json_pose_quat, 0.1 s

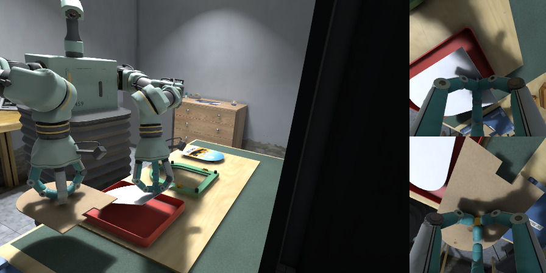R 474 -316 123, 0 0 -100, 14 -99 0, 12, tips 0 -15 132, 12 7 132, -12 6 132. L 588 -132 101, 21 -9 -97, 97 14 19, 0, tips 0 9 132, 6 -4 132, -5 -4 132. Base. Camera 984 -554 443, -50 82 -30, 84 54 8
{"right": {"position": [0.474, -0.316, 0.123], "rotation": [0.002, -0.998, -0.069, 0.001], "gripper": 0.012, "thumb": [0.000, -0.015, 0.132], "index": [0.012, 0.007, 0.132], "middle": [-0.012, 0.006, 0.132]}, "left": {"position": [0.588, -0.132, 0.101], "rotation": [0.109, 0.654, 0.748, 0.033], "gripper": 0.000, "thumb": [0.000, 0.009, 0.132], "index": [0.006, -0.004, 0.132], "middle": [-0.005, -0.004, 0.132]}, "base": [0.000, 0.000, 0.000]}

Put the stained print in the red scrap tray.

{"right": {"gripper": 0.000, "thumb": [0.000, -0.006, 0.125], "index": [0.001, -0.001, 0.122], "middle": [-0.001, 0.000, 0.125]}, "left": {"position": [0.589, -0.133, 0.090], "gripper": 0.002, "thumb": [0.000, -0.004, 0.122], "index": [-0.010, 0.006, 0.116], "middle": [0.011, 0.007, 0.116]}}
